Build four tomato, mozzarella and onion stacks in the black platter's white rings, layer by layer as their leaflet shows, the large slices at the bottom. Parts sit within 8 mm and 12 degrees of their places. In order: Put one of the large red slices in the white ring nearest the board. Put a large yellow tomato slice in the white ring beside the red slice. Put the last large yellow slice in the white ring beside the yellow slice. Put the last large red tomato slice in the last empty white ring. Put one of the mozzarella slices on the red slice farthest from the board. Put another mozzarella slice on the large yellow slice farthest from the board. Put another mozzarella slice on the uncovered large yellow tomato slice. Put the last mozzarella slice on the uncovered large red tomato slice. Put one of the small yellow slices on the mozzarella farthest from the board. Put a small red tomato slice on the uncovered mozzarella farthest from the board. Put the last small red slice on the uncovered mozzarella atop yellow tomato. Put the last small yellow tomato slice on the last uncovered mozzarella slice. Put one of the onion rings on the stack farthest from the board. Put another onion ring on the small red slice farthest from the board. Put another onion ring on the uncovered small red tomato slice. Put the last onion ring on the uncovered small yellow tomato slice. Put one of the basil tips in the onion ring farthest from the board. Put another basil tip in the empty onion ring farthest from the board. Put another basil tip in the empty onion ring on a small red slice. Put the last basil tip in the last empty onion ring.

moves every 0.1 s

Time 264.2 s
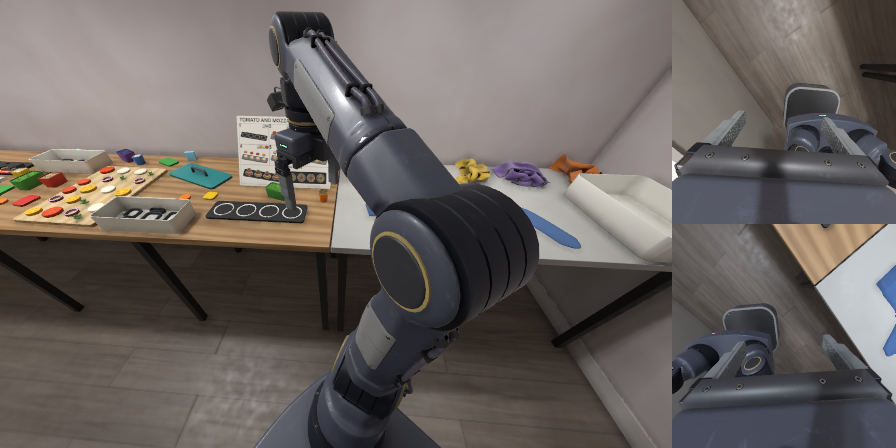C542 R489562345500600500565500576110e520532279 L386574236500600500565500576110e447532192 E450542

R501500499
R501498499 L501498499
R500494500e500495500 L501494499e501495500
R500489500e500489500 L501489500e501488500
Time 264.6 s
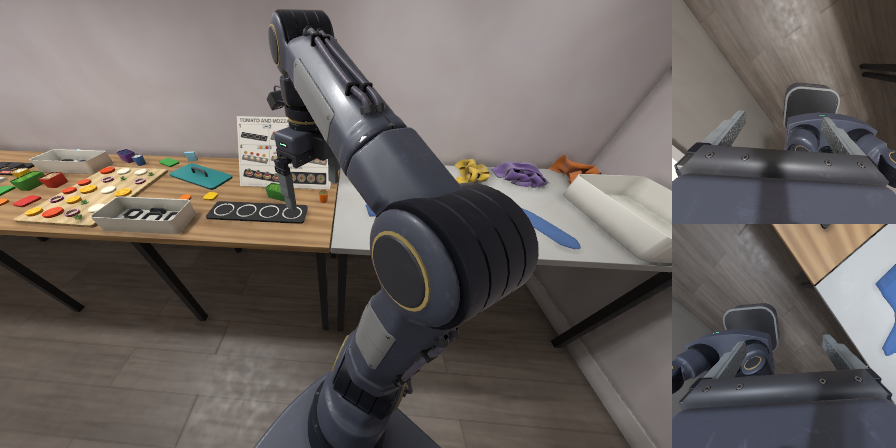C542 R489562345500600500565500576110e520532279 L386573236500600500565500576110e447533192 E450542

R501484500e500483499 L500484500e500483500
R501479499e500480500 L500479499e500480500
R501475499e501479502 L500475499e499479499
R501475499e501479502 L501475499e498480499
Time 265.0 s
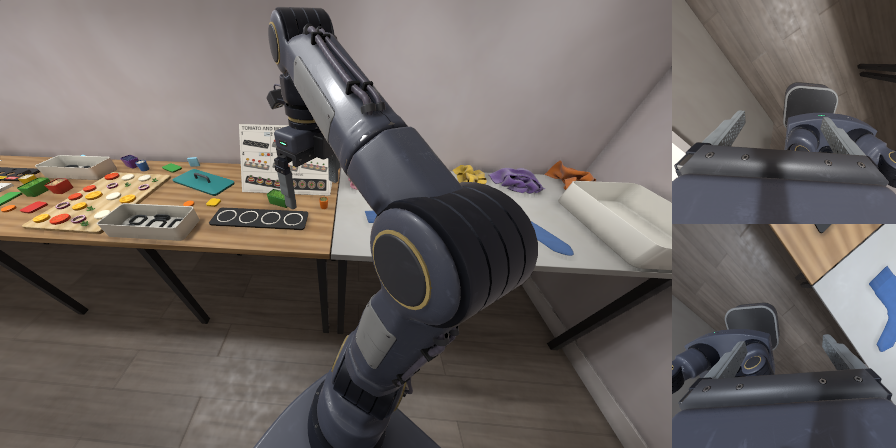C541 R489561345500600500565500576110e520533279 L385572236500600500565500576110e447533192 E450542

R500476500e500480502 L501476500e498480499
R500477500e500480501 L501477500e499480500
R501480500e500480500 L500480499e500479500
R501480499e500479499 L501480499e501479500
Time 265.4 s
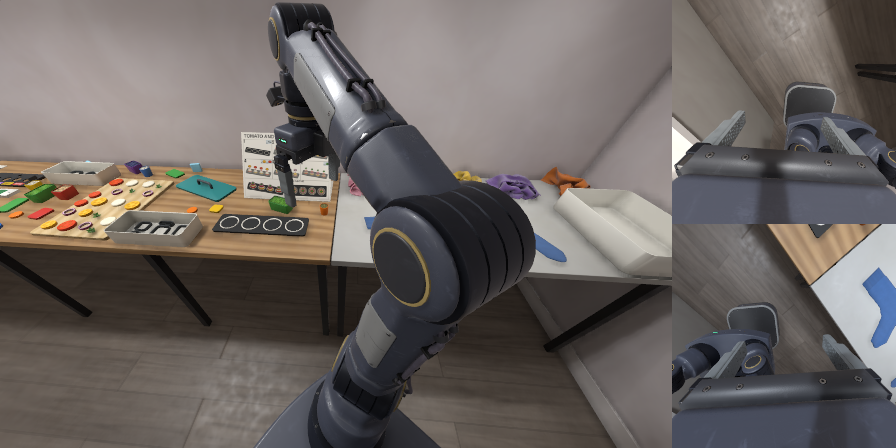C541 R489561345500600500565500576110e520533280 L385572236500600500565500576110e447533192 E450542

R500479499e500479500 L501479500e500479500
R500479499e500479499 L501479500e500478500
R501479500e500479500 L500479499e500479500
R501479499e500479500 L501479499e501479500
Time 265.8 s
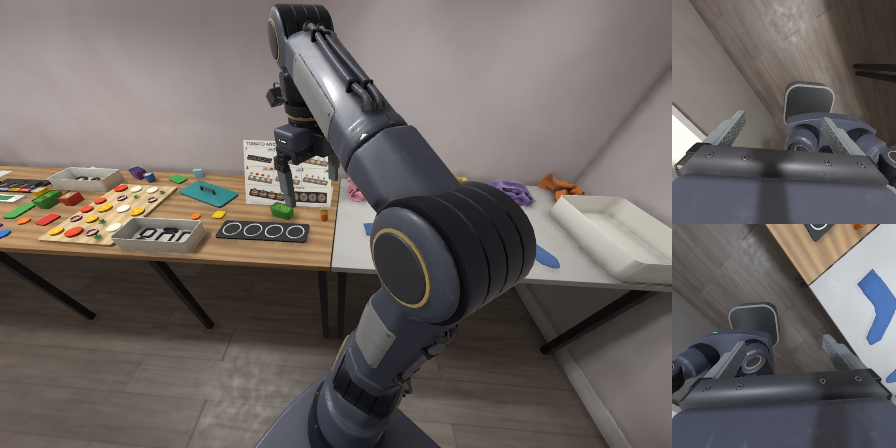C541 R489561345500600500565500576110e520533280 L386572236500600500565500576110e447534192 E450542

R501479499e500479500 L501479499e501479500
R501479499e500479500 L501479500e500479500
R500479500e500479500 L500479500e500479500
R500478500e500479501 L500478499e500479500
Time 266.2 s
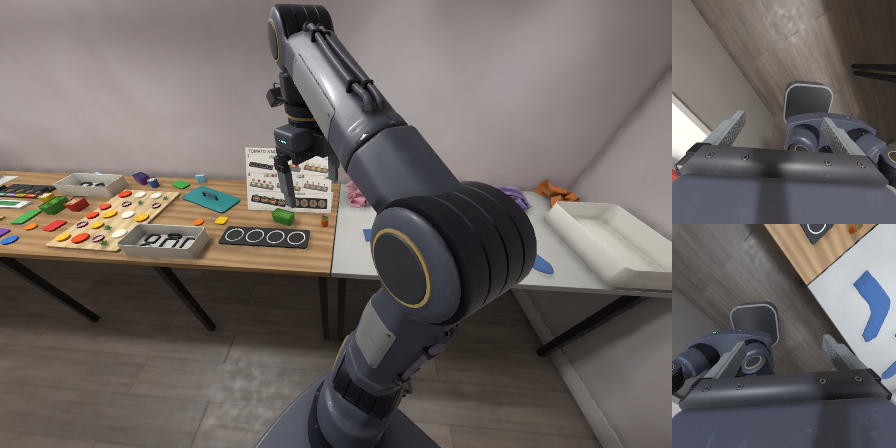C541 R489561345500600500565500576110e520533280 L386572236500600500565500576110e447534192 E450542

R501479499e500479500 L501479499e500479500
R501479499e500479499 L501479499e500479500
R501479499e500479499 L501479499e500479500
R501478500e500479500 L500478499e500479500
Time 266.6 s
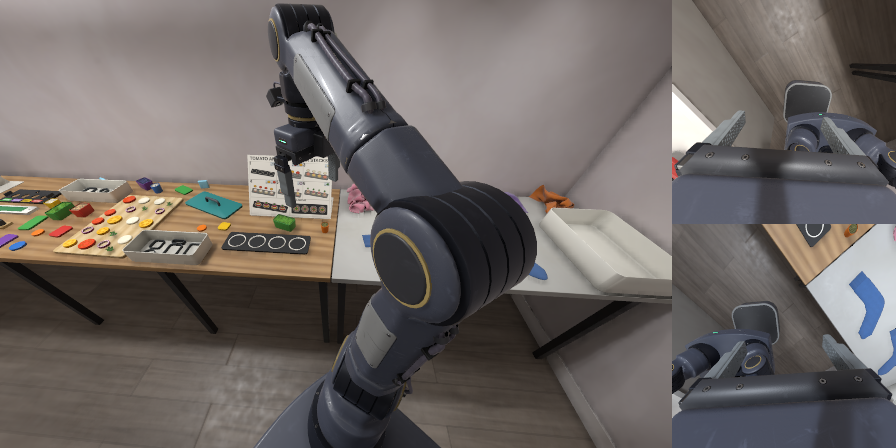C541 R489561345500600500565500576110e520533280 L386572236500600500565500576110e447533192 E450542

R501480500e500480500 L501480500e500480500
R500483499e500480498 L501483500e502479501
R500489499e499483497 L501489499e503483501
R501494499e499491498 L500494499e502491500
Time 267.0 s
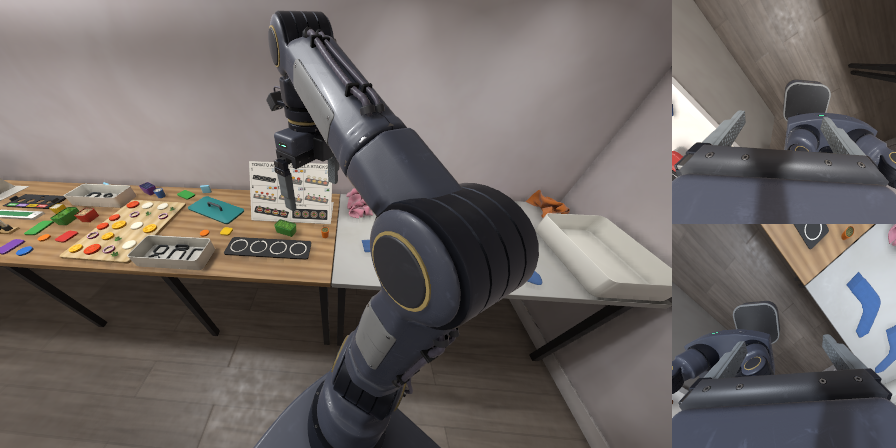C541 R489562345500600500565500576110e520532279 L386573236500600500565500576110e447532192 E450542

hold
hold
hold
hold
hold
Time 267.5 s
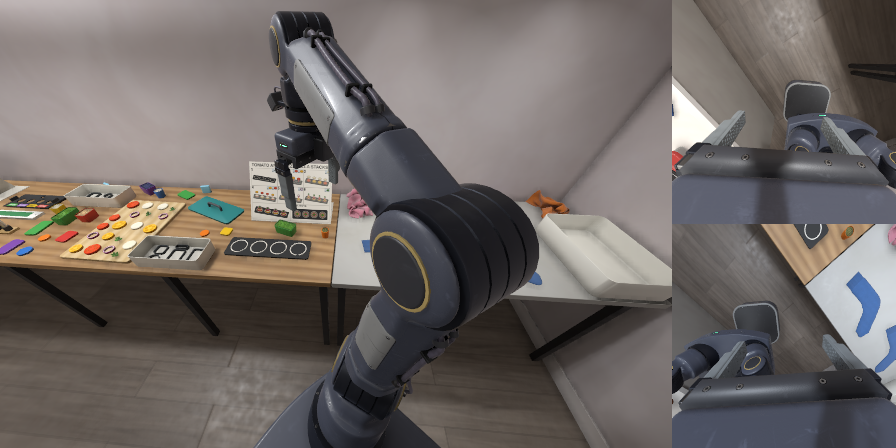C541 R489562345500600500565500576110e520532279 L386574236500600500565500576110e447532192 E450542

B503501500
B509502501
B515503502
B520504503
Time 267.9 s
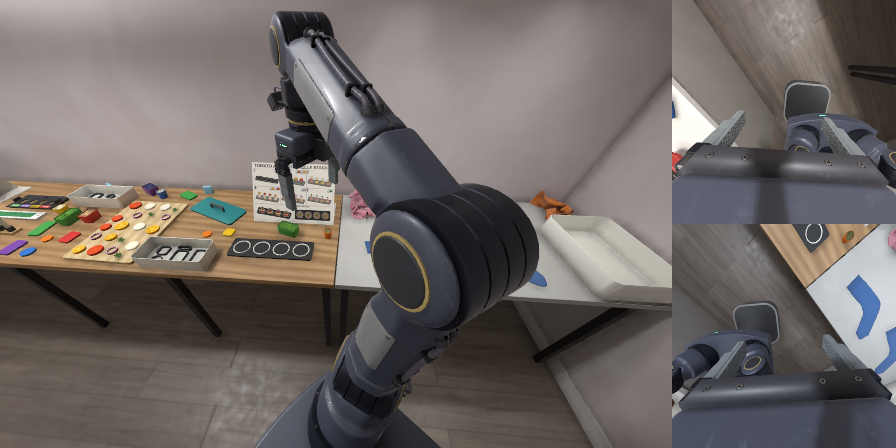C541 R489562345500600500565500576110e521532279 L385573236500600500565500576110e448532192 E450542

B524505503
B529505504
B534506505
B540508505
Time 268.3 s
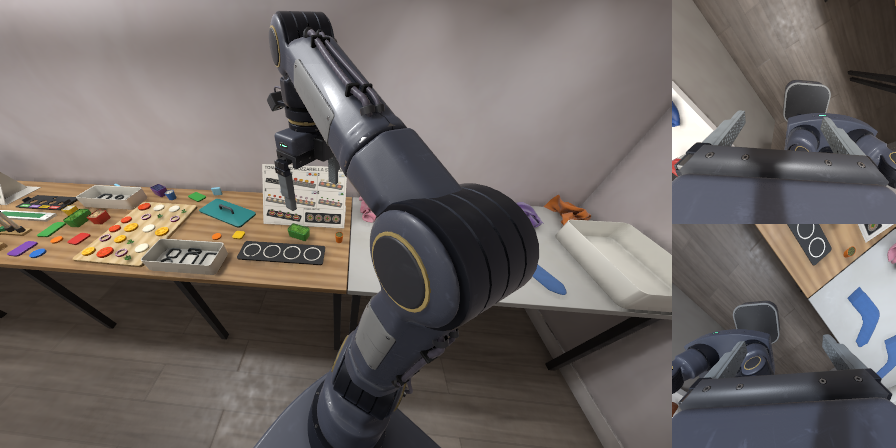C541 R489562345500600500565500576110e522532278 L385573236500600500565500576110e449532191 E450542

B544509506
B549510507
B552511507
B555511507
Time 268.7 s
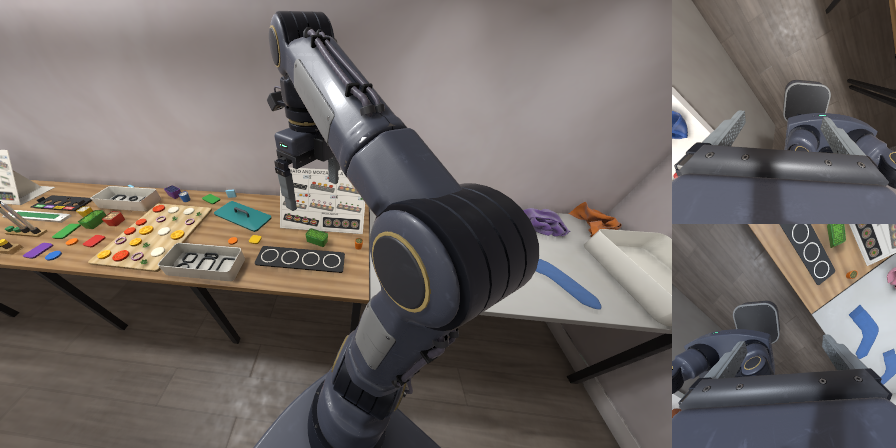C541 R489562345500600500565500576110e523532277 L385573236500600500565500576110e450532191 E450542

B559512508
B561513508
B566514509
B567514509
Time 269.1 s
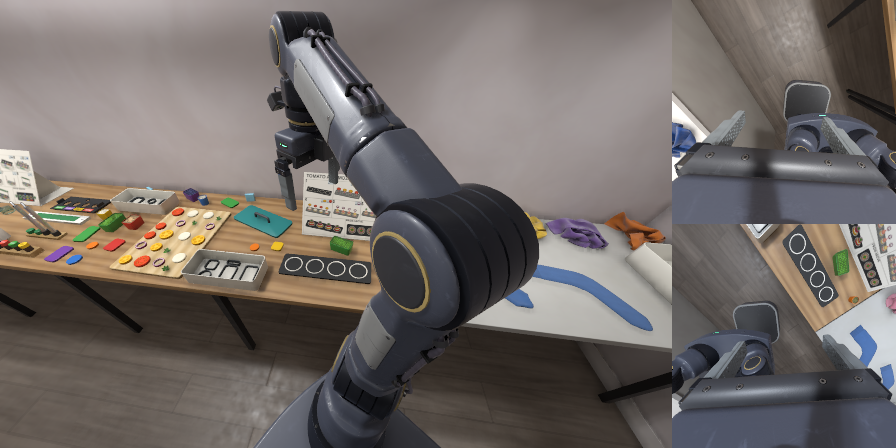C541 R489562345500600500565500576110e524532277 L385573236500600500565500576110e450532190 E450542

B570514510
B571514510
B572514509
B572515509
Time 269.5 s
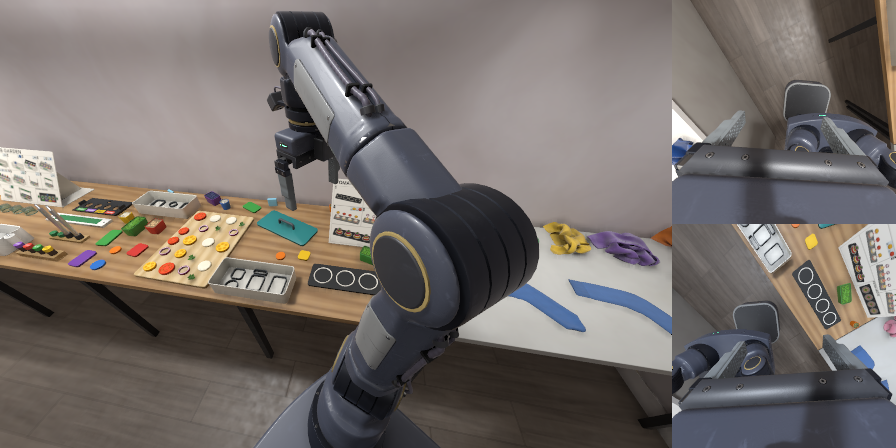C541 R489562345500600500565500576110e524532277 L385573236500600500565500576110e451532190 E450542

B574516510
B574515510
B573515510
B574515510
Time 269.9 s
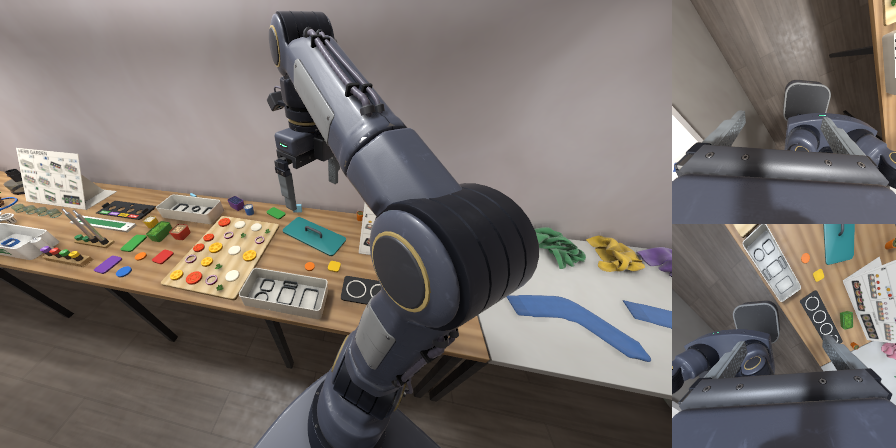C542 R489562345500600500565500576110e524532277 L386573236500600500565500576110e451532190 E450542

B570514510
B570514509
B567514509
B565514509
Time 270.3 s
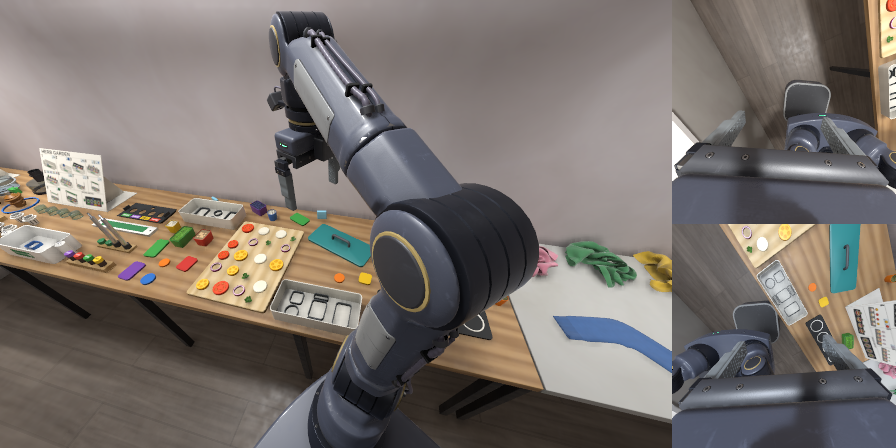C542 R489562345500600500565500576110e524532277 L386574236500600500565500576110e451532190 E450542

B562513509
B560512508
B556511507
B553511507
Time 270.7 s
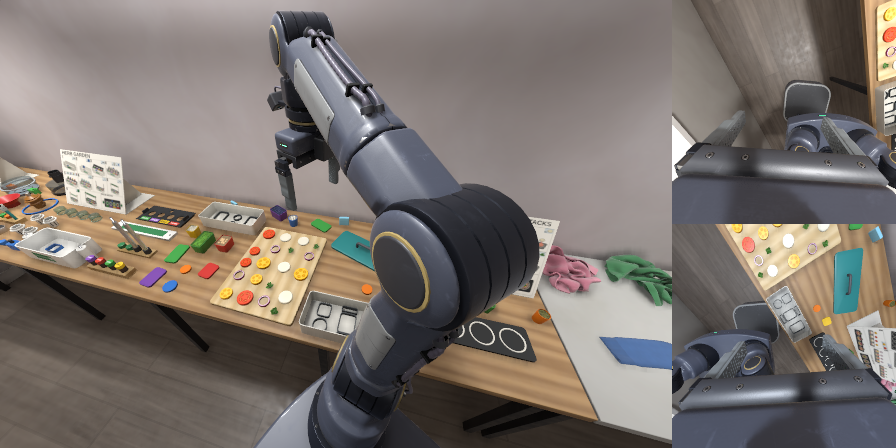C542 R489562345500600500565500576110e520532279 L386573236500600500565500576110e448532192 E450542

B549510507
B545509506
B540508505
B535507505
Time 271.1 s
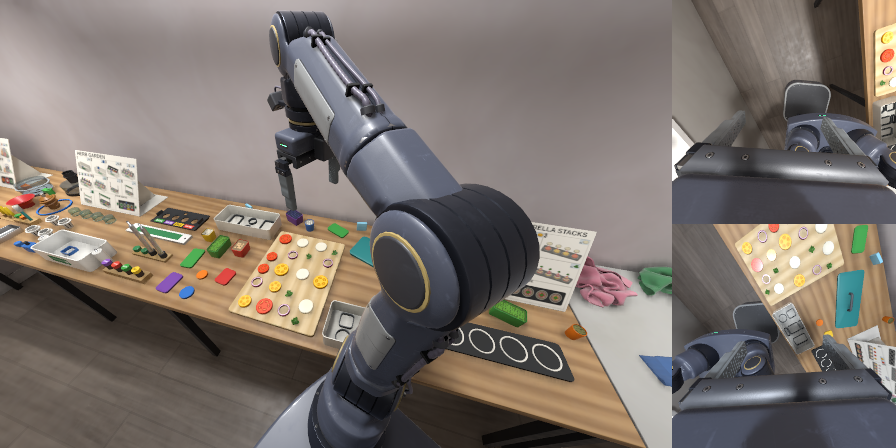C542 R489562345500600500565500576110e522532278 L386573236500600500565500576110e450532191 E450542

B531506504
B525505503
B521504503
B514503502
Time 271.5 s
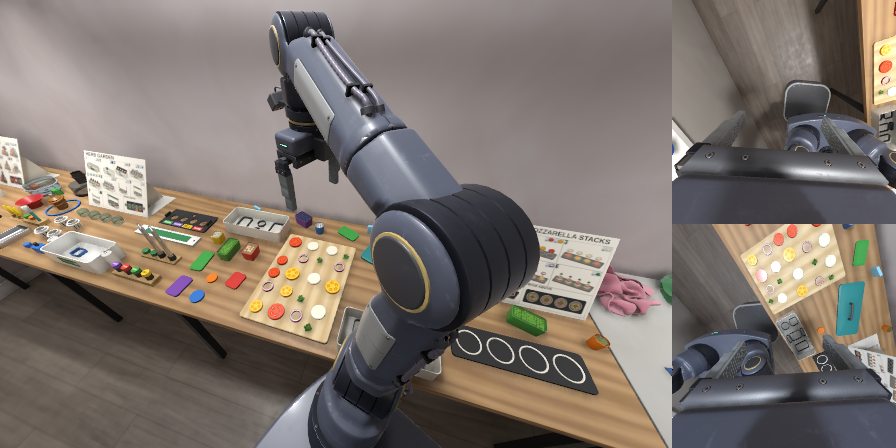C542 R489562345500600500565500576110e521532278 L386574236500600500565500576110e449532191 E450542

B510502501
hold
hold
hold
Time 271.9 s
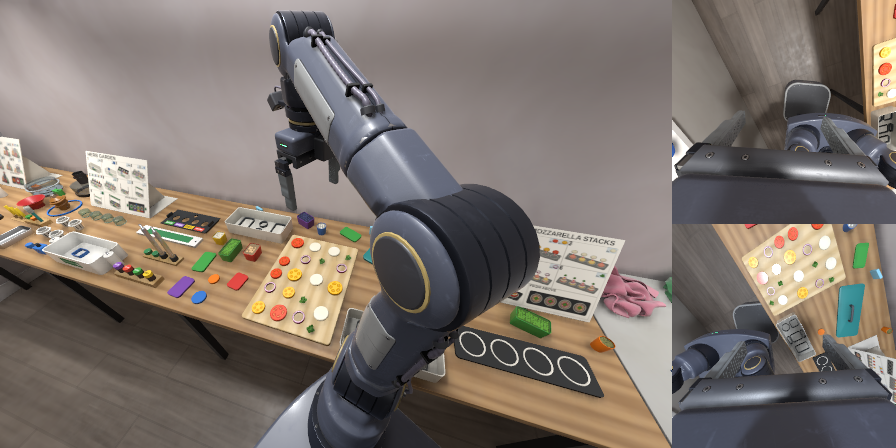C542 R489562345500600500565500576110e520532279 L386573236500600500565500576110e448532192 E450542

hold
hold
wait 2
E499501
E484508
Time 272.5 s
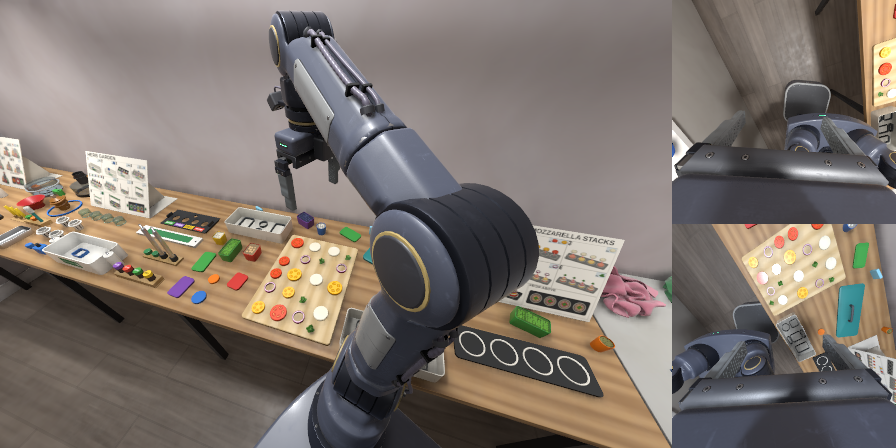C542 R489562345500600500565500576110e520532279 L386573236500600500565500576110e447532192 E450542

E458522
E432535
E424539
E440531
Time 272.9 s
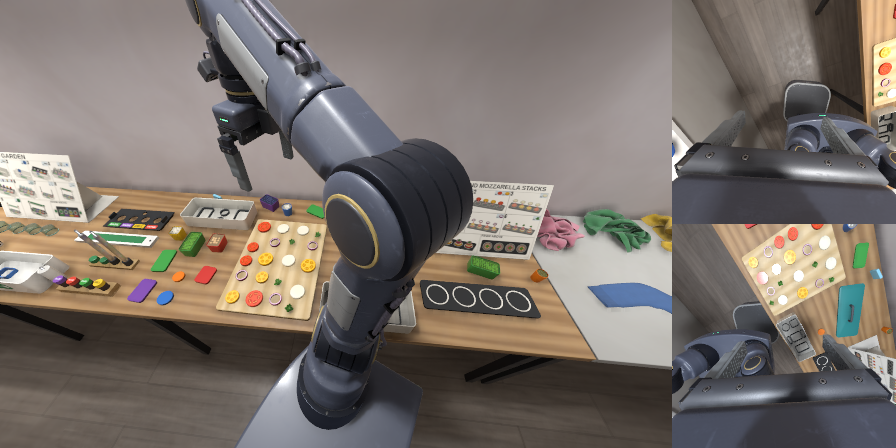C548 R463560341500600500546500589110e508529284 L387571212500600500546500589110e457530183 E437548

hold
hold
hold
hold
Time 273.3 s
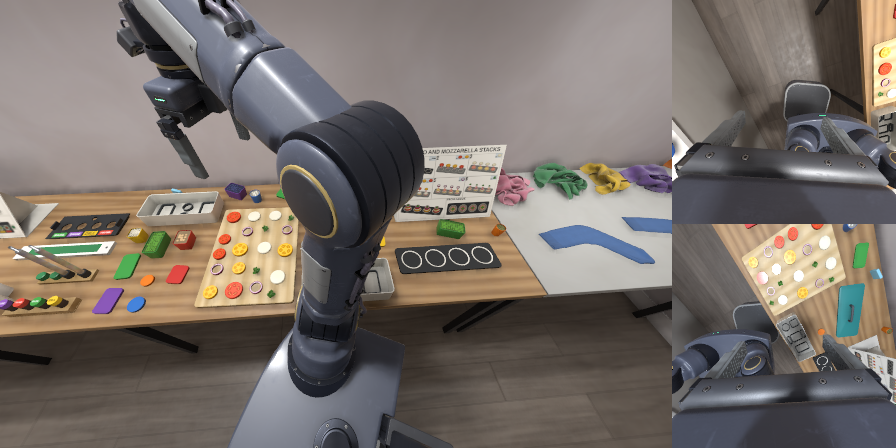C552 R450559337500600500535500594110e502528286 L390570200500600500535500594110e463529179 E430552

hold
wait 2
Re505500505
Re511501513
Re514502518
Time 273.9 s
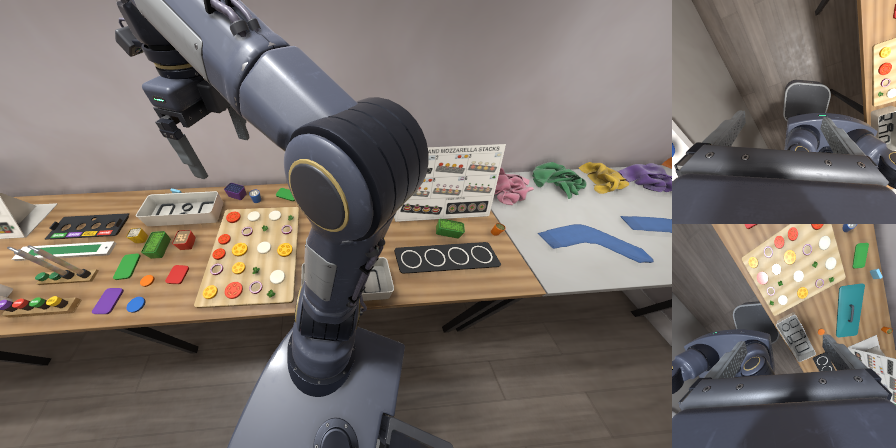C552 R450559337500600500535500594110e504528288 L390570200500600500535500594110e463529179 E430552

Re514503519
Re512503518
Re510503516
Re508503515
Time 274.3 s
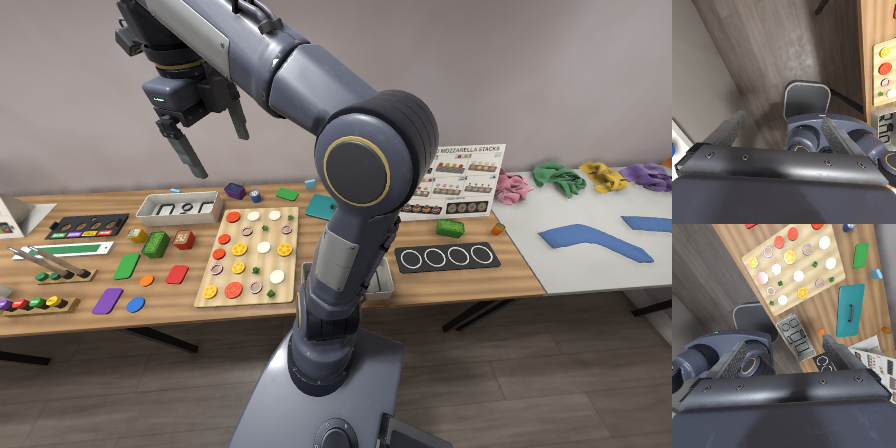C552 R450559337500600500535500594110e510529296 L390570200500600500535500594110e463529179 E430552

Re507503514
Re506503513
Re505503511
Re504503510
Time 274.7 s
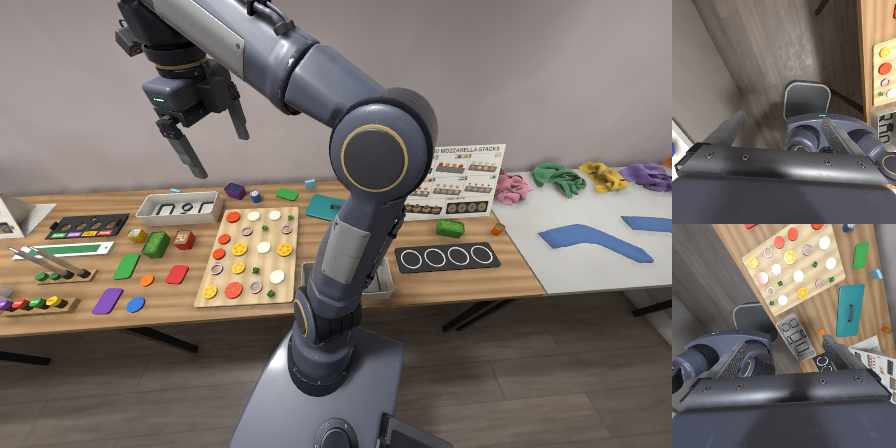C552 R450559337500600500535500594110e512531301 L390570200500600500535500594110e463529179 E430552

Re504503510
hold
Re503503508
hold
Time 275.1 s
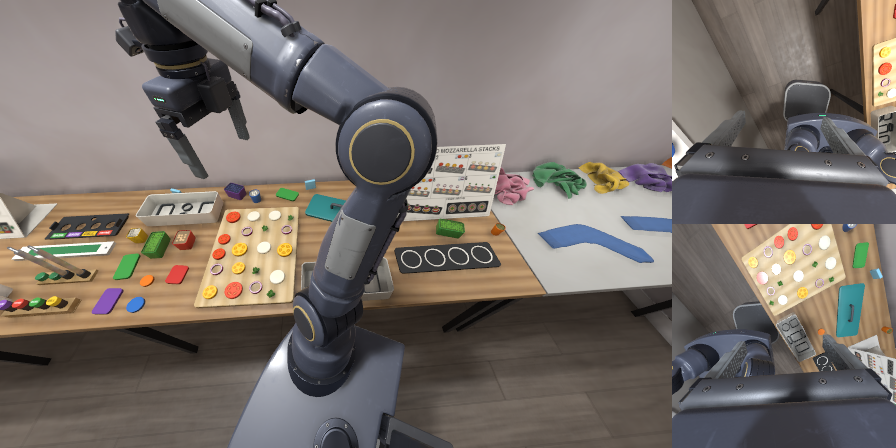C552 R450559337500600500535500594110e514532305 L390570200500600500535500594110e463529179 E430552

Re502503508
R500499501500500500461
R495500506500500500500
R489501513500502500500
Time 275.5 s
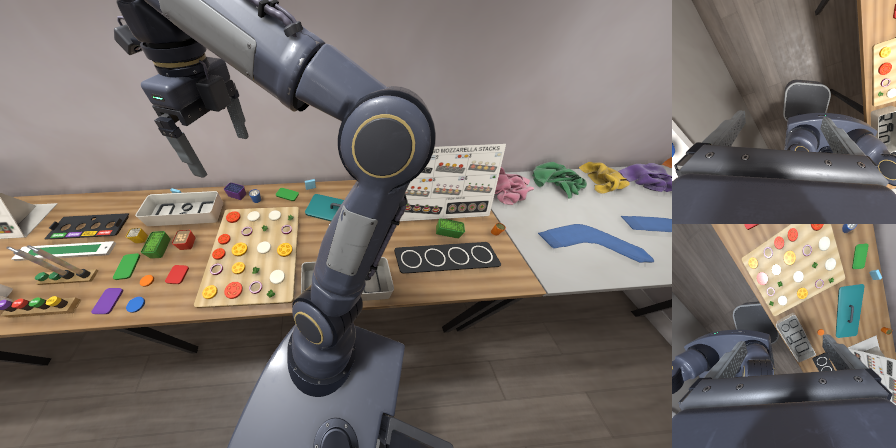C552 R449558338500600500535500594110e513532308 L390570200500600500535500594110e463529179 E430552

R480504523500503500500
R474508530500504500500
R469513535500504500500
R467518538501504500500e464505521
